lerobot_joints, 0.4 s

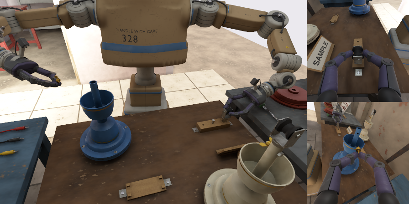R joints 66 82 -61 106 -33 43 137, 419 -276 983, 30 89 -33, 93 -20 31, 0, tips 0 -6 146, 0 7 146. L joints 67 81 -93 90 -30 52 126, 354 347 805, 19 -86 -47, -98 -22 0, 23, tips 0 20 145, 0 -20 146. Torso joints 394. Base. Camera 889 9 1263, -79 3 -61, 4 100 1
{"right_j1.pos": 65.7, "right_j2.pos": 81.6, "right_j3.pos": -61.4, "right_j4.pos": 106.0, "right_j5.pos": -32.5, "right_j6.pos": 42.6, "right_j7.pos": 136.8, "right_grip.pos": 0, "right_thumb_x.pos": 0.0, "right_thumb_y.pos": -6.3, "right_thumb_z.pos": 145.6, "right_index_x.pos": 0.0, "right_index_y.pos": 7.2, "right_index_z.pos": 146.3, "left_j1.pos": 66.7, "left_j2.pos": 80.8, "left_j3.pos": -93.0, "left_j4.pos": 90.3, "left_j5.pos": -29.8, "left_j6.pos": 51.8, "left_j7.pos": 125.6, "left_grip.pos": 18, "left_thumb_x.pos": 0.0, "left_thumb_y.pos": 19.8, "left_thumb_z.pos": 145.1, "left_index_x.pos": 0.0, "left_index_y.pos": -19.6, "left_index_z.pos": 145.6, "t1.pos": 393.7, "forward.pos": 0.0, "left.pos": 0.0, "turn_left.pos": 0.0}

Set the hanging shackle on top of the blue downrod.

{"right_j1.pos": 65.7, "right_j2.pos": 81.6, "right_j3.pos": -61.4, "right_j4.pos": 106.0, "right_j5.pos": -32.5, "right_j6.pos": 42.6, "right_j7.pos": 136.8, "right_grip.pos": 0, "right_thumb_x.pos": 0.0, "right_thumb_y.pos": 3.5, "right_thumb_z.pos": 141.1, "right_index_x.pos": 0.0, "right_index_y.pos": -7.8, "right_index_z.pos": 139.3, "left_j1.pos": 72.2, "left_j2.pos": 82.2, "left_j3.pos": -89.1, "left_j4.pos": 94.4, "left_j5.pos": -37.4, "left_j6.pos": 50.8, "left_j7.pos": 127.9, "left_grip.pos": 6, "left_thumb_x.pos": 0.0, "left_thumb_y.pos": -2.9, "left_thumb_z.pos": 135.4, "left_index_x.pos": 0.0, "left_index_y.pos": 11.9, "left_index_z.pos": 129.5, "t1.pos": 393.8, "forward.pos": 0.0, "left.pos": 0.0, "turn_left.pos": 0.0}
